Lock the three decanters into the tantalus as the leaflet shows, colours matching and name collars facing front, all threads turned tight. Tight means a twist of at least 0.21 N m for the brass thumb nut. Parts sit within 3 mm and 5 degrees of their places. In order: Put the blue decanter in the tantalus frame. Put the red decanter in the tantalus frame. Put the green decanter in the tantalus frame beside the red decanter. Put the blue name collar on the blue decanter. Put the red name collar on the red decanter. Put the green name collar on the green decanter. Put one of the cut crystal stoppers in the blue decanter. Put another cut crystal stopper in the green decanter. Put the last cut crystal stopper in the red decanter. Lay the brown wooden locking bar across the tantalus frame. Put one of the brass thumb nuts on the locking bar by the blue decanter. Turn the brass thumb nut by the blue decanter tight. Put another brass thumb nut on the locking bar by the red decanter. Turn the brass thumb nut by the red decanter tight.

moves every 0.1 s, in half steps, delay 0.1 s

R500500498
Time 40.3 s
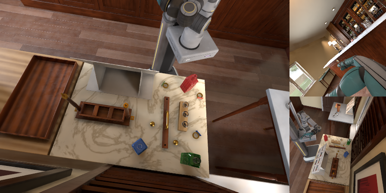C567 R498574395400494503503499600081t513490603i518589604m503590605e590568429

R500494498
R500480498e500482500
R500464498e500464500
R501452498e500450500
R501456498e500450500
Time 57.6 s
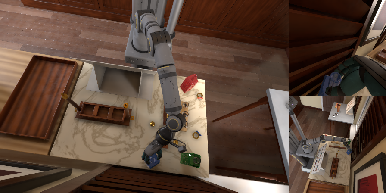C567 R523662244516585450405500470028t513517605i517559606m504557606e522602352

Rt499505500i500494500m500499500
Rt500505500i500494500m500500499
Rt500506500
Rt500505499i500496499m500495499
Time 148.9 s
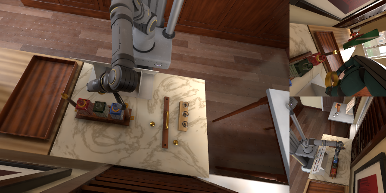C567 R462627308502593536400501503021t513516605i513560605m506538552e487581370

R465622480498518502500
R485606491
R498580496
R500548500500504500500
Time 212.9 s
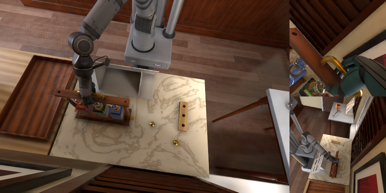C567 R456633305499600501491501400026t514520604i520559605m505559605e501564391

R500512500
R500512500
R500512500
R500512500
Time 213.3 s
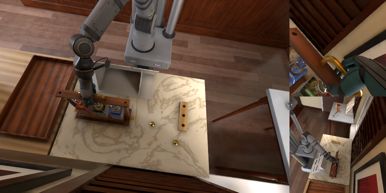C567 R456635305499600501491501400026t514520604i520559605m505559605e500564390

R500512500
R500512500
R500514500
R498514500
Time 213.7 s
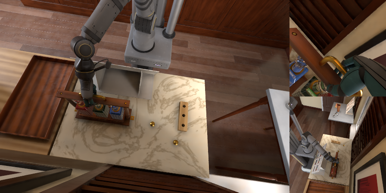C567 R456638305499600501491501400026t514520604i520559605m505559605e500564389

R498512498
R498512498
R500510500
R500506500
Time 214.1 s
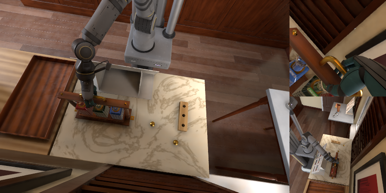C567 R456640304499600501491501400026t514520604i520559605m505559605e500565389

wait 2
R500502500t501512497i499494498m500494498
Rt500501500i500500501m500500501
Rt500499500i500501500m500501500
Rt500499500i500501500m500502500
Rt500498500i500502500m500502500
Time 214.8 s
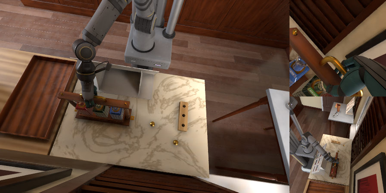C567 R456640305499600501491501400030t514518604i520561605m505560605e500565389

Rt500498500i500503500m500503500
Rt500491500i500509500m500508500
Rt499488500i500513500m500512500
Ri500509500
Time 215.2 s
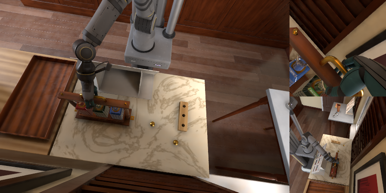C567 R456640305499600501491501400050t513508605i520571606m505570605e500565389

hold
hold
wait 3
R498492500
R498478500
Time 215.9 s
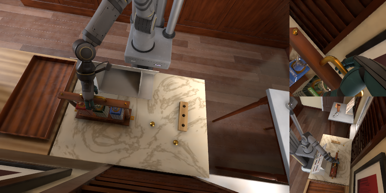C567 R456640305499600501491501400056t513505604i520573605m505574605e500565389

R500464500
R500454498
R500450498
R500444498
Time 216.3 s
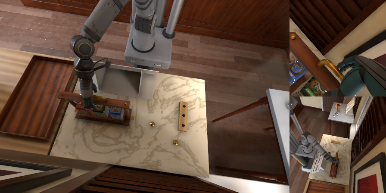C567 R456633304499600501491501400056t513505604i520573605m505574605e501564390

R504430498
R510410495
R535404486500498500500
R573414472
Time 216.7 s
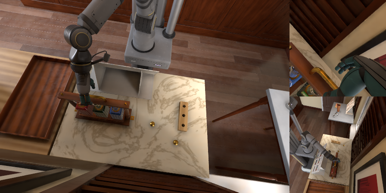C567 R459620303499600501491501400056t513505604i520573605m505574605e502563393

R612438458500496500500
R637462448
R649482444500496500500
R655492441
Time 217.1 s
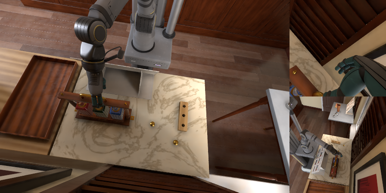C567 R479614296499600501493501400056t513505604i520573605m505574605e506562395

R657496441498496498500
R657498439498496498500
R657500441498494498500
R655500441
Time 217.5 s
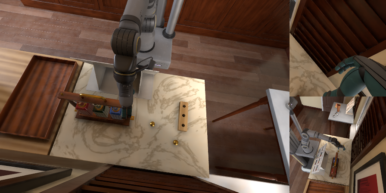C567 R504614286500600501495501400056t513505604i520573605m505574605e510563391

R657500441500494500500
R655500441
R655502439498496500500
R655506441498496500500
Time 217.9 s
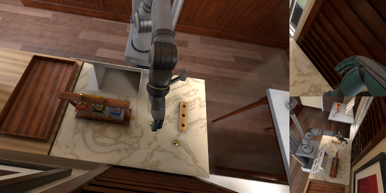C567 R525614278499600501497501400056t513505604i520573605m505574605e516567382

R651518442498494498500
R645540446
R630572451498496498500
R608604460498496500500
